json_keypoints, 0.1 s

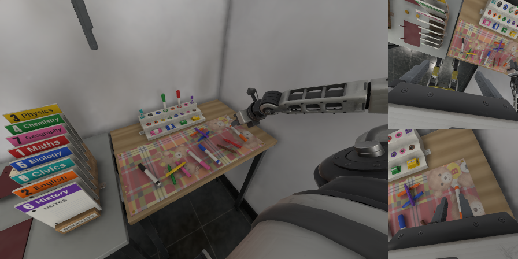R 417 -507 65, 59 -12 -80, -19 -98 0, 28. L 432 -11 420, 0 0 -100, 0 -100 0, 110. Base. Head -36 40. Camera 109 -49 460, 62 -45 -64, -58 -81 0
{"right": {"points": [345.6, -493.2, 161.2, 421.3, -483.6, 65.5, 412.1, -530.5, 65.5]}, "left": {"points": [432.5, -10.9, 539.6, 432.5, -76.0, 419.6, 432.4, 54.0, 419.6]}, "base": [0.0, 0.0, 0.000], "head": [-0.621, 0.698]}

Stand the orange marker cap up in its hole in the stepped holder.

{"right": {"points": [333.2, -501.9, 148.6, 406.6, -492.3, 51.1, 397.0, -539.1, 51.1]}, "left": {"points": [432.5, -11.0, 539.6, 432.6, -76.0, 419.6, 432.6, 54.0, 419.6]}, "base": [-0.2, 0.0, 0.000], "head": [-0.622, 0.696]}
